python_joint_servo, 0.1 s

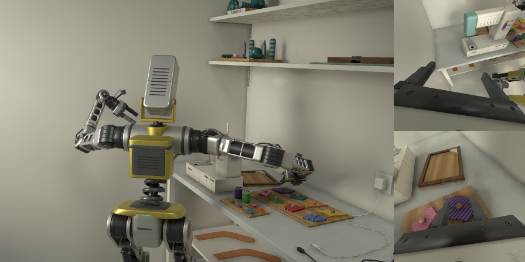R joints 96 119 -113 85 -32 51 -86, 301 -592 64, 76 31 -57, 37 -93 0, 44. L joints 63 45 -12 90 -80 100 -46, 489 238 317, 28 -77 -57, -96 -18 -23, 110. Torso joints 320. Base. Camera -1688 -405 646, 98 13 -17, 14 -99 3
right.servo_j([1.669, 2.077, -1.974, 1.492, -0.554, 0.890, -1.497])
right.gripper.move(0.044)
left.servo_j([1.095, 0.779, -0.217, 1.571, -1.389, 1.744, -0.810])
left.gripper.move(0.110)
torso.move(0.320)
base.move(0.000, 0.000, 0.000)

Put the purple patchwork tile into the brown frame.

right.servo_j([1.721, 2.075, -2.019, 1.492, -0.582, 0.879, -1.489])
left.servo_j([1.083, 0.781, -0.215, 1.576, -1.390, 1.739, -0.814])
torso.move(0.324)
